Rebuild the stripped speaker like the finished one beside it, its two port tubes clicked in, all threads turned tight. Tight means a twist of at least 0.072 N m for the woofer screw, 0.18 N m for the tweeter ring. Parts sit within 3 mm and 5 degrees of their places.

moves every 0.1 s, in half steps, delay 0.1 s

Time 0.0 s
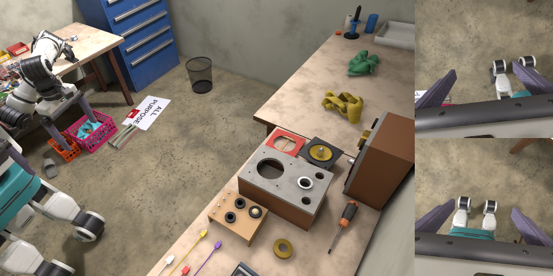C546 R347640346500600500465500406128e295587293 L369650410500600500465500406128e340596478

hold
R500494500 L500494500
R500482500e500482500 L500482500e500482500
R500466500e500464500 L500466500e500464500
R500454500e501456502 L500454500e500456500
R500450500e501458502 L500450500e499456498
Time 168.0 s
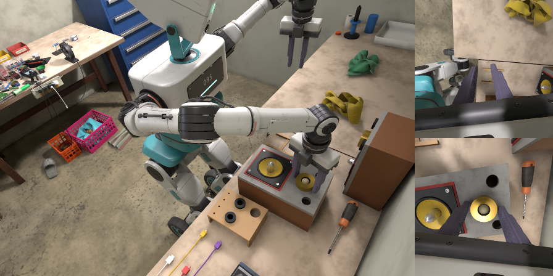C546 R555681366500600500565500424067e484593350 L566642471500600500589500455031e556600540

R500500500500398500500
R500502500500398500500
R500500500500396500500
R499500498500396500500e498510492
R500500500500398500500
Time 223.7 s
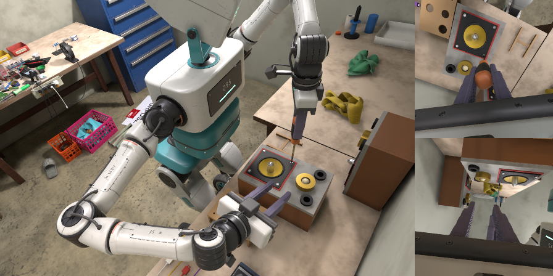C546 R529651342564537567428500569040e413631316 L549645386501600500525500597028e554565459

L502510499500610500500e535528499
L500510500500610500500e535532499
L502510499500610500500e534532497
L502510499501608502500e532532496
L502510499500596500500e526530495
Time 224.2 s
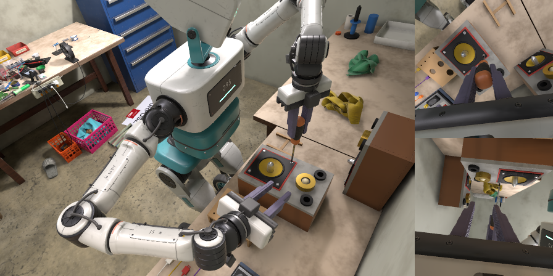C546 R529651342564537567428500569040e413631316 L549645386500600500596500527028e564573459

L502510499500586500500e522526496
L502510499500582500500e520524497
L502510499500580500500e518524497
L502510499500580500500e517524495
L502510499500580500500e517524495
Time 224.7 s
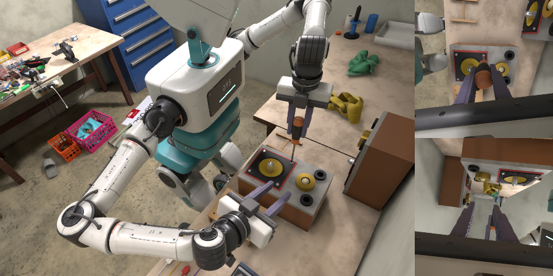C546 R529651342564537567428500569040e413631316 L548645386500600500586500449028e569579457

L502510499500580500500e515524496
L502510499500580500500e514524496
L502510499500580500500e514522496
L502510499498580501500
L500510500498580501500
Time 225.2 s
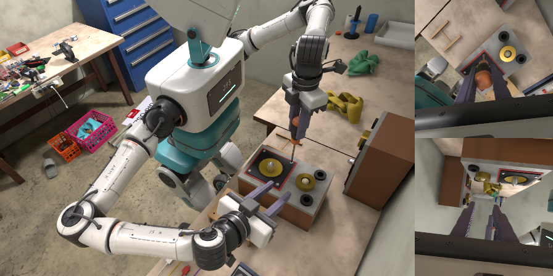C546 R529651342564537567428500569040e413631316 L548645386500600501526501404028e572585456

L500510500500582500500
L499510498500582500500
L502510499498582501500
L502510499498582501500e508516500
L502510499498578501500
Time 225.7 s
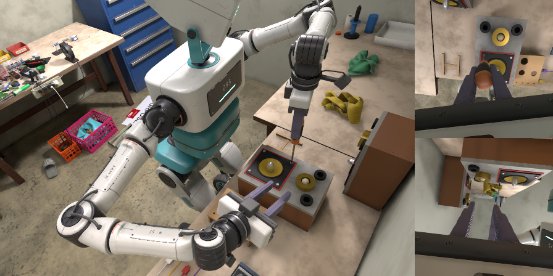C546 R529651342564537567428500569040e413630316 L548645386500600500453500412028e575591454

L499510498500560500500
L499510498500542500500
L499510498498534501500
L500510500498530501500
L500510500498530501500
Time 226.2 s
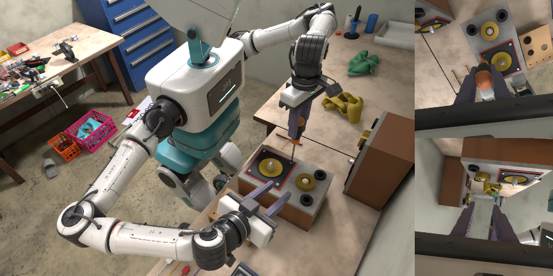C546 R529651342564537567428500569040e413631316 L548645386500600500420500440028e576593454

L499510498500532500500
L501510498500532500500
L499510498498532501500
L500500500500496500500
hold
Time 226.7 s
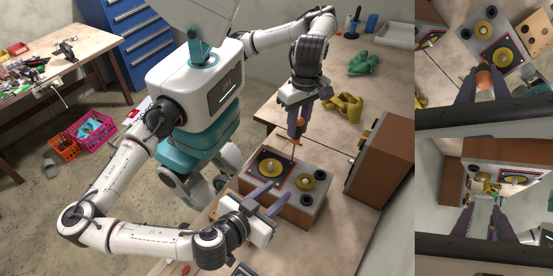C546 R529651342564537567428500569040e413631316 L548645386500600501409500459028e577595453

L500500500500494500500
L500500500
hold
L500498500
L500486500500494500500
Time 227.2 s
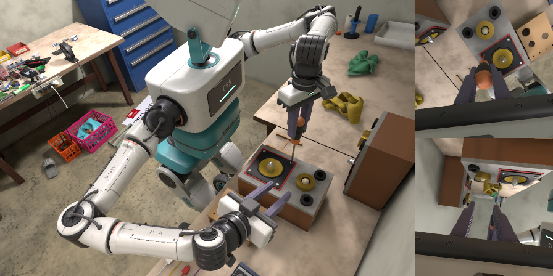C546 R529651342564537567428500569040e413631316 L548645386500600501412501453028e577595453

L500472500500482500500e485466506
L494466500500446500500e476448510
L487466497500408500500e473450509
L481470497500392500500e474456503
L472476497500388500500e472460503
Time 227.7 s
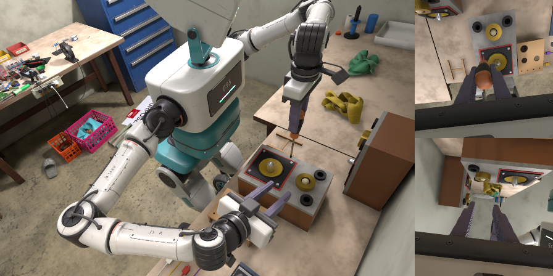C546 R529651342564537567428500569040e413631316 L547638386500600501446501416028e572586454

L468484496500386500500e469462502
L465488495498386501500e468462502
L464490495498386501500e465460501
L464494495500388500500e461462500
L465496495500390500500e466470497
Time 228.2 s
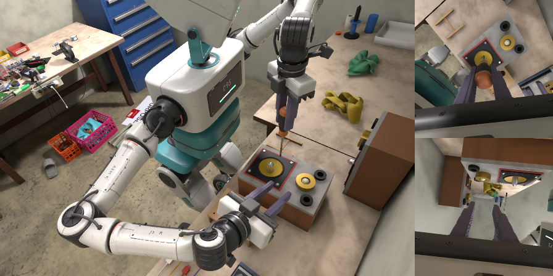C546 R529651342564537567428500569040e413631316 L537634384499600500550500414028e563574455

L465498495500390500500
L464500495500390500500
L464500495500388500500
L462500496500386500500e443464503
L464502495500386500500e436464502
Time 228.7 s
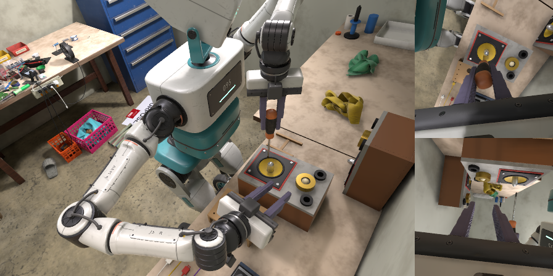C546 R529651342564537567428500569040e413631316 L527634383499600500600501503028e552566454

L464504495500386500500e436468500
L464508495500388500500e435472498
L466512497500390500500
L470514496500390500500
L474520496500390500500e479498489
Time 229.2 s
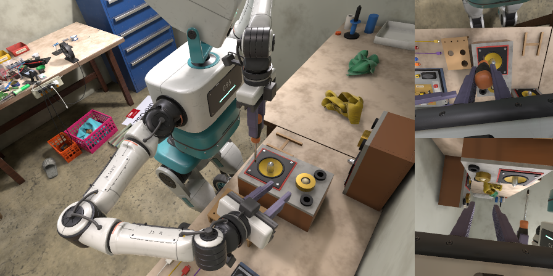C546 R529651342564537567428500569040e413631316 L517636382500600500544500590028e534557455

L479526497500394500500e521514484
L487524499500414500500e531518484
L496518499500440500500e526514487
L498512499501468502500e516508492
Le507504496
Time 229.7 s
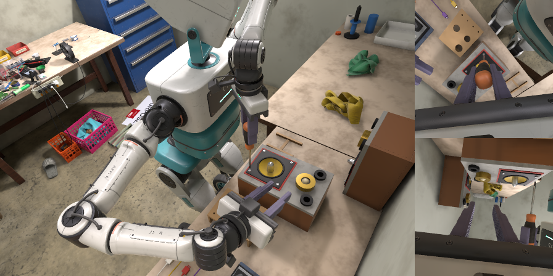C546 R529651342564537567428500569040e413631316 L513642381500600500468500595028e535559451

hold
L500498500499500498500
hold
hold
L500504500500508500500
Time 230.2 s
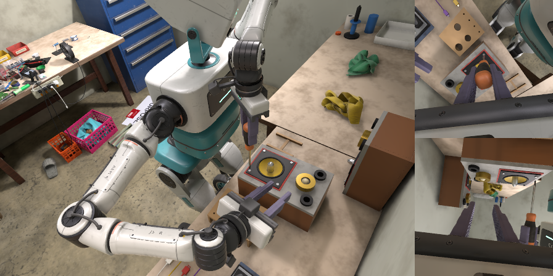C546 R529651342564537567428500569040e413631316 L513642381500600500466500594028e536560451

L500510500500516500500
L500518500500514500500
L500522500500508500500
L500516500500538500500
L500512500500582500500
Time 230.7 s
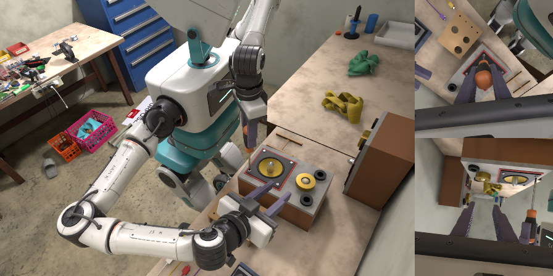C546 R529651342564537567428500569040e413631316 L513645381500600500479500598028e537561450

L502512499501604502500
L502512499501608502500
L502512499500610500500
L500512500502610499500
L502512499502610499500
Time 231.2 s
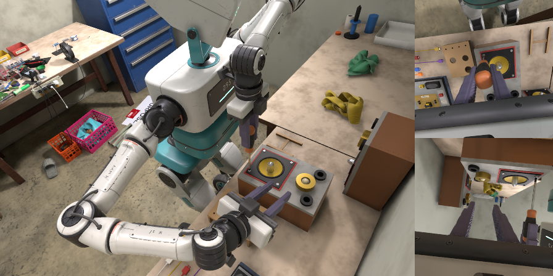C546 R529651342564537567428500569040e413631316 L513645381500600499570500571028e548568447

L502512499500610500500
L502512501500600500500e527532487
L502512499502588499500e519528487
L502512499502584499500e517528487
L502512499500582500500
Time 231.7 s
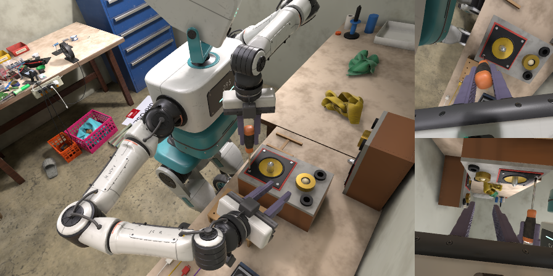C546 R529651342564537567428500569040e413631316 L513645381500600500599500486028e556577443

L502512501500582500500
L502512499500582500500
L502512499501582498500
L502512499499582498500
L502510499500582500500
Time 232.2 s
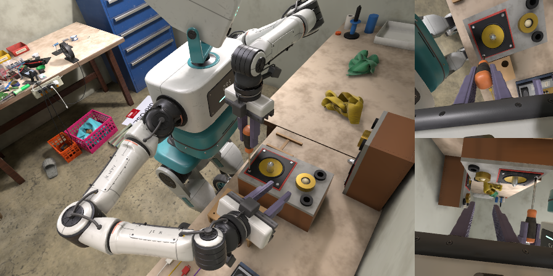C546 R529651342564537567428500569040e413631316 L513645381500600500560500420028e560584439

L504510499500582500500
L502510499499582498500
L502510499499582498500e506520492
L502510499500582500500e506520492
L502510499500584500500
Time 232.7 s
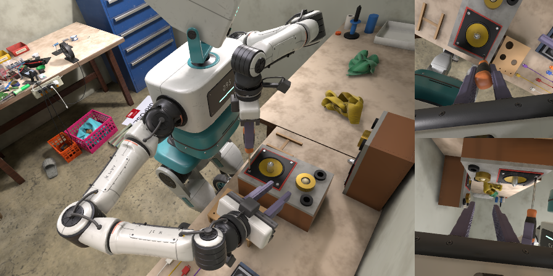C546 R529651342564537567428500569040e413631316 L513645381499600500488500401028e562590436

L502510499499584498500
L502510499499584498500e502502499
L502510499500586500500e501498502
L502510499500584500500e502504499
L502510499499568498500e501498502
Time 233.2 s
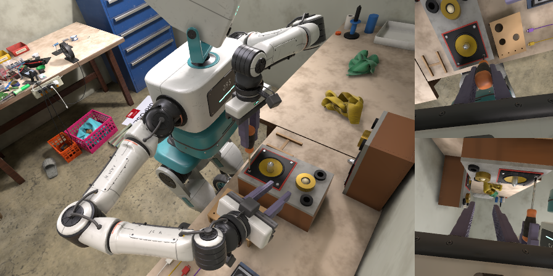C546 R529651342564537567428500569040e413631316 L513645381499600501422500437028e563593435

L500510500499548498500e501496504
L502510499499536498500e502502501
L502510499500534500500
L502510499500534500500
L500510500499534498500
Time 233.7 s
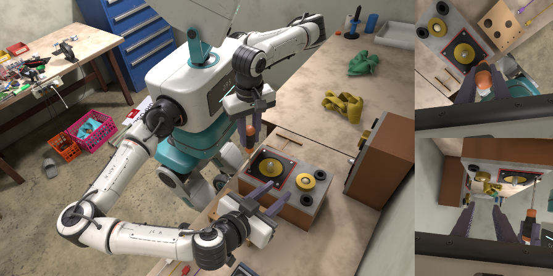C546 R529651342564537567428500569040e413631316 L513645381499600501405500469028e563592436

L500500500500490500500
hold
hold
hold
hold
L500486500500494500500
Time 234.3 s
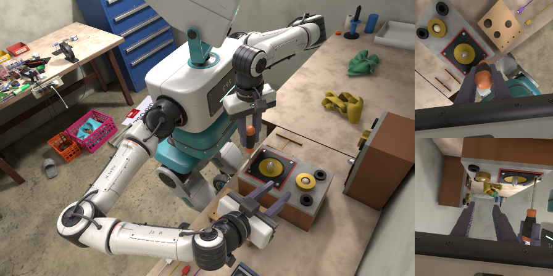C546 R529651342564537567428500569040e413631316 L513645381499600501406499467028e563593436

L502470499500482500500
L514462496500448500500
L526464495500412500500
L537472492500394500500
L545480490500390500500e497464528
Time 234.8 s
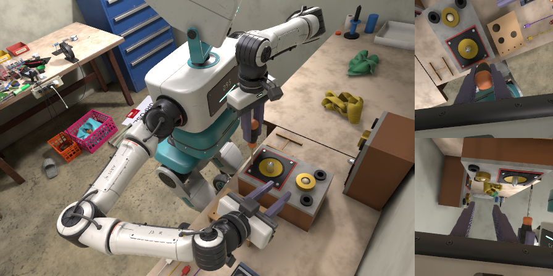C546 R529651342564537567428500569040e413631316 L516638380499600500426499433028e562587438

L549488489500390500500
L549490489499390498500
L549494491499390498500
L551494489500388500500
L551496489500388500500e494480516
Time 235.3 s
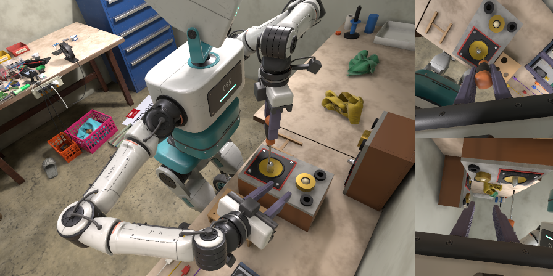C546 R529651342564537567428500569040e413631316 L529635378500600500522500403028e561580445

L551498489499390498500e491478515
L551498489499390498500e490482511
R502500501 L551500491500390500500e492486508
R511496512503500497500 L549500491500390500500e491488504
R523492525508500492500 L549500489499388498500e490490501
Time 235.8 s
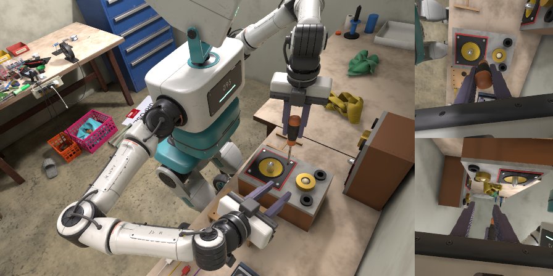C546 R529651342564537567428500569040e413631316 L543634375500600500596500473028e559575448

R543486547515500486500 L549500489499390498500e487492497
R562480564520500480500 L547502490500398500500e489494497
R571476574523500477500 L535504493500422500500
R572476576525500477500 L522502496499448498500
R571476574523502477500 L510500497499474498500
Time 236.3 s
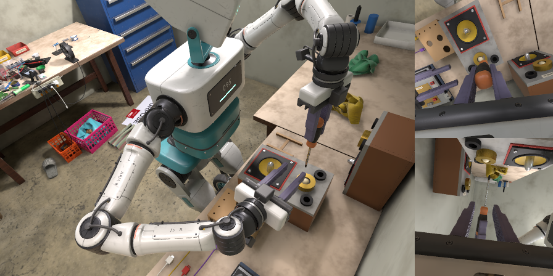C546 R542647356568517571428500569040e422640313 L556635372500600500577500564028e557574447

R568476569522502480500 L504500499
R551482553516500483500
R531490533512500489472 L501500502500500500500
R514496515 L498500501
hold
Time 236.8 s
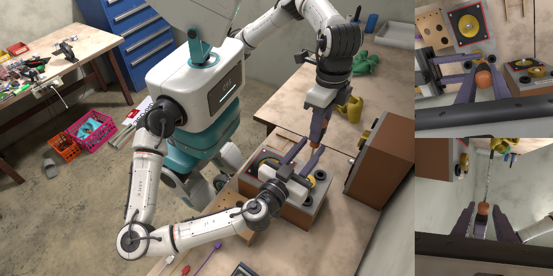C546 R558642372569493572427500569040e437656315 L558635372500600500569500572028e556573447

hold
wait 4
L500500500500500500515
hold
hold
R500498500
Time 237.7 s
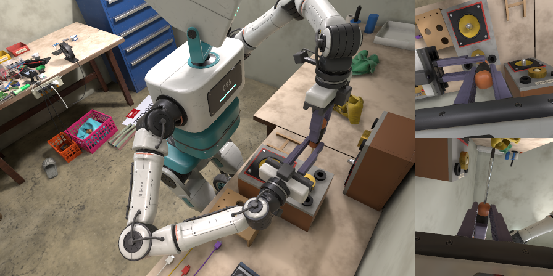C546 R558642373569492572428500569026e438657315 L557635372500600500569500572037e556574447

hold
hold
hold
hold
L500484500
L500464500
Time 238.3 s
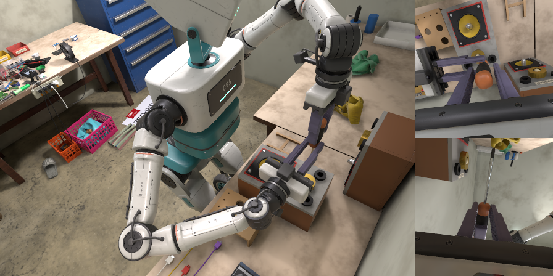C546 R558641373569492572428500569026e438657315 L557635372500600500569500572043e556574447

L500440500
L501426504
L505438519
R499500498 L511462543
R508498492495500503500 L522482577
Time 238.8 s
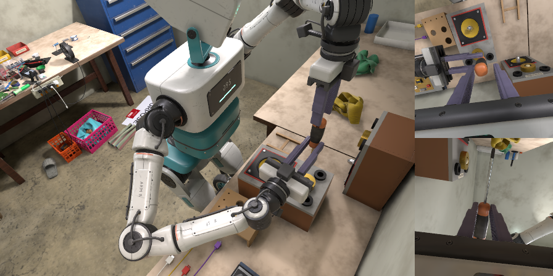C546 R558641373569492572428500569026e438657315 L558619375500600500569500572043e552571446

R518496481490500509500 L529494604e537474608
R533498467480498520500 L532498616e535480617
R546504448472498528500 L531500618e532492616
R554516438467500531500 L531504618e528502615
R554530436463500532500 L533508617e523512612
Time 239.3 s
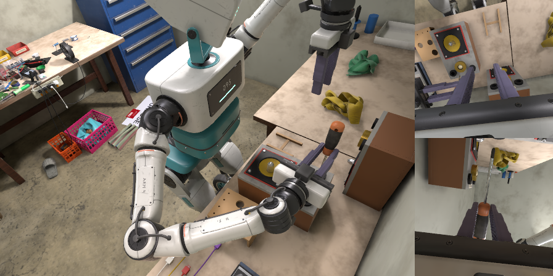C546 R567642363567516573427499568026e446647311 L566618404501600499569500572043e562565475

R549544444463498532500 L533510617e518520609
R544558449463498532500 L533514617e513530606
R537570459463500532500 L532518616e509538603
R528578466461500533500 L532526614e506546600
R524582473461498531500 L531538612e505558596
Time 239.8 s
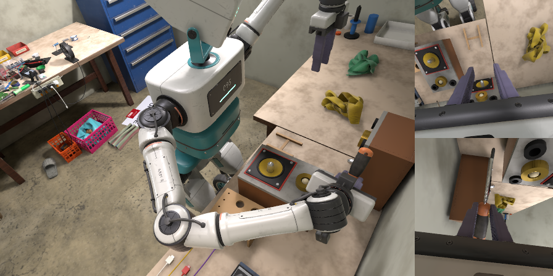C546 R579658349553560560425499567026e467633311 L575622436500600499569501572043e566572506

R520584480463498531500 L530550606e503566588
R515588486463498532500 L524564585
R509588487463498532500 L516574562
R506588490461498531500 L509564535
R505588495462498529500 L504542514
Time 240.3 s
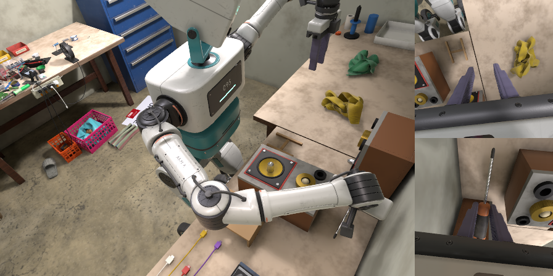C546 R583682344527590534424499565026e487626320 L582638460500600499569501572043e567591530

R503582497467498525500 L501518504
R501576498473500522500
R500568500485500512500 L500500500
R501564502
R500554500
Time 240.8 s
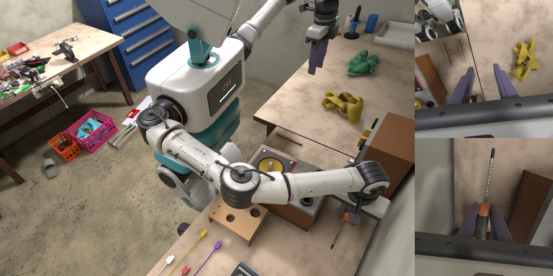C546 R583704344509599511423500564026e503628332 L582642461500600500569500572043e568595532

R500538500
R501524502
R501514502
R500506500
hold
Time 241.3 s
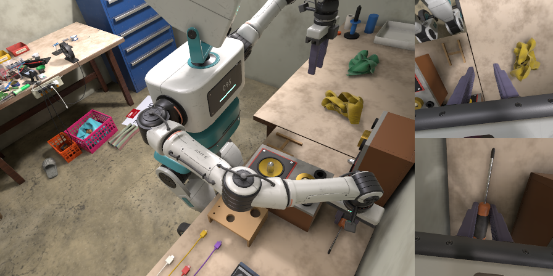C546 R583712344509599511423500564026e503633333 L582642461500600500569500572043e568595532

hold
R500502500498500501510
R500502500498500501508
hold
hold
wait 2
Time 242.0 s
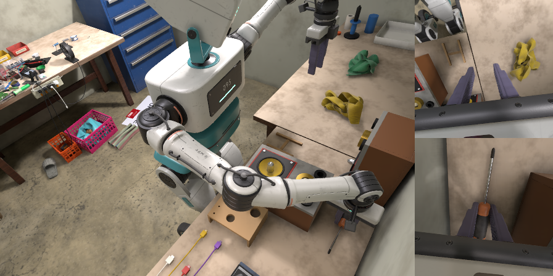C546 R583712344509599511423500564026e503633333 L582642461500600500569500572043e568595532

hold
hold
hold
R500500500
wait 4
R499500498
hold
hold
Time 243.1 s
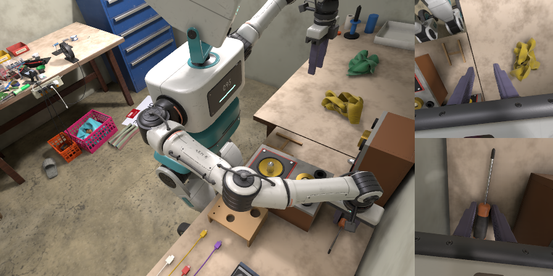C546 R583712344509599511423500564034e503633333 L582642461500600500569500572043e568595532

hold
R500482500
R500460500
R500428500
R498402499
R489384499499500502500
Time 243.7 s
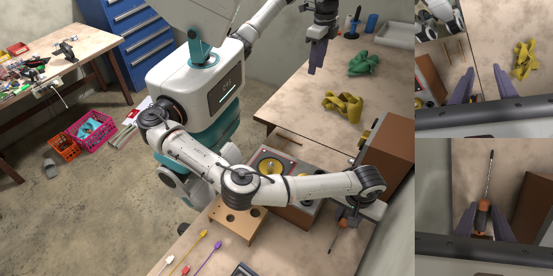C546 R583703344509599511423500564034e502629332 L582642461500600500569500572043e568595532

R477378498497500503500e489432490
R464380495497500503500e475430484
R450386492497500505500
R436394492497500505500
R423404489
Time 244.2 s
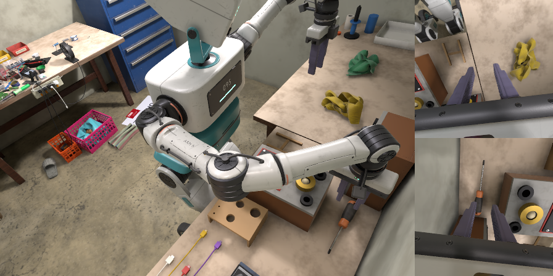C546 R575670342507599508423501564034e496611328 L582642461500600500569500572043e568595532

R408418487499500502500
R397430486497500505500
R388442484497500505500
R382454484497500505500
R378466483
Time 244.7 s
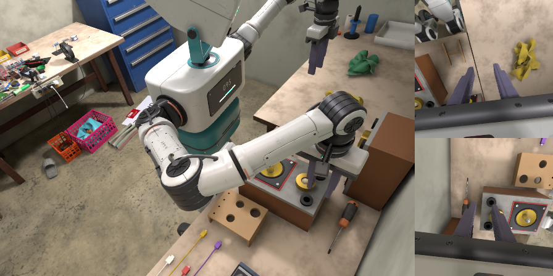C546 R549648339505600504423501564034e476601318 L582642461500600500569500572043e568595532

R378476483500500506500e399494477
R375484481498500507500e393488487
R374490484e392502491
R378496485499498504500
R391502485497500505500
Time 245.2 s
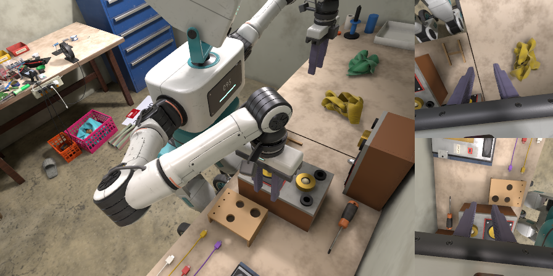C546 R515641334503600501423501564034e446600312 L582642461500600500569500572043e568595532

R420506488
R451506494501500504500
R479504497
R495502497
hold
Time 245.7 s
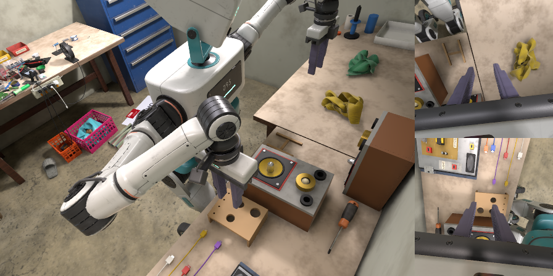C546 R496642332501600500423501564034e430606312 L582642461500600500569500572043e568595532

R500502500
hold
hold
hold
hold
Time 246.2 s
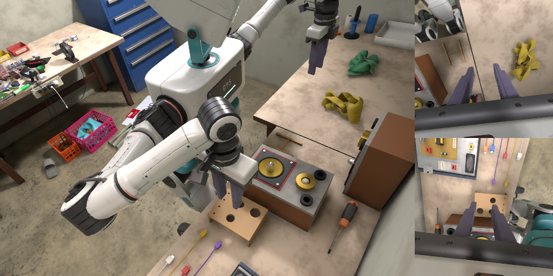C546 R496642331500600500423500564034e430606312 L582642461500600500569500572043e568595532

hold
hold
hold
hold
hold
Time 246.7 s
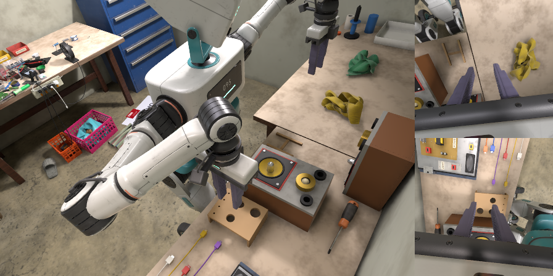C546 R496642331500600501423500564034e430606312 L582642461500600500569500572043e568595532

done
